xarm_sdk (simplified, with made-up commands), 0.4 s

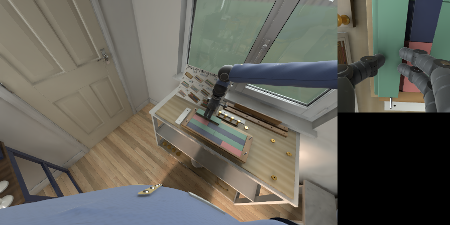R 750 -165 822, 0 0 -100, -91 41 0, 22, tips 0 -26 177, 15 18 179, -15 18 179. Base. Camera 133 12 1514, 63 15 -76, 23 -97 0
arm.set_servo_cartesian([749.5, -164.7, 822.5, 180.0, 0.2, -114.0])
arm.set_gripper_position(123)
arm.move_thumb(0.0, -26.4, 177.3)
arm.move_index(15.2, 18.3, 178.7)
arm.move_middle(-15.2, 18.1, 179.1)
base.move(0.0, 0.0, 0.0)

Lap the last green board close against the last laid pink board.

arm.set_servo_cartesian([749.4, -162.6, 812.8, 180.1, 2.6, -114.0])
arm.set_gripper_position(40)
arm.move_thumb(0.0, -13.8, 173.4)
arm.move_index(15.2, 9.0, 175.5)
arm.move_middle(-15.2, 8.8, 176.0)
